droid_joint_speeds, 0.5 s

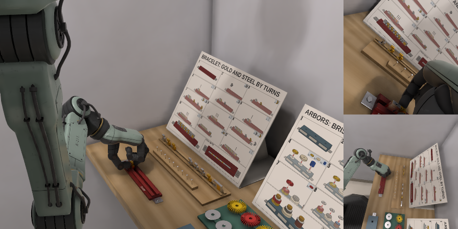R joints -68 1 107 -45 -96 60, 376 332 16, 12 -14 -98, 99 -7 13, 1, tips 22 41 128, 24 70 131, 8 54 76, -14 51 67. Torso joints 650. Camera -12 -724 756, 40 80 -45, 89 -45 -2

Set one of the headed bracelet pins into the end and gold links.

[0.05, 0.05, 0.11, 0.01, -0.07, -0.13, 0.97, 0.001, 0.002, 0.000, 0.000, 0.000, 0.000, 0.000, -0.002, 0.023, 0.000, -0.004, 0.020, 0.000]
